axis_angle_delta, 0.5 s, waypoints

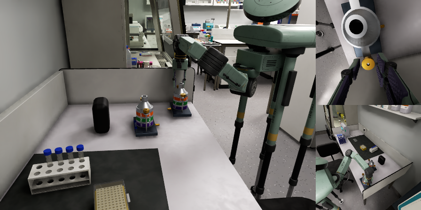R 509 -202 936, 0 0 -100, 91 -41 0, 36. Base. Camera 957 966 1312, -25 -89 -38, -97 26 1

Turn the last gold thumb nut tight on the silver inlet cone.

position: 0.0 0.0 0.0; rotation: 0.36 0.93 0.03 0.3; gripper: 1.7
base: 0.0 0.0 0.0
